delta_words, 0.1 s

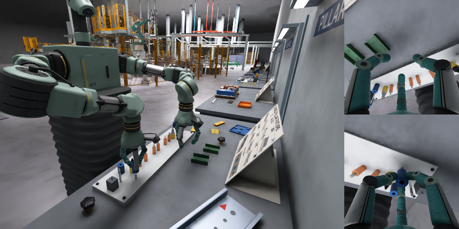R -144 401 554, -1 100 0, -63 -1 -78, 21, tips 0 -19 146, 17 9 146, -15 8 146. L 58 357 659, 0 100 0, -45 0 -89, 57, tips 0 36 147, 32 -18 147, -32 -19 147. Base. Camera 492, 0 33 94, 100 -1 0

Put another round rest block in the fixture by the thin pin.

R down 7 tipaway 0 close 15t500510496i484491492m515493492 L right 0 open 1t500500500i500500500m500500500 B500500500
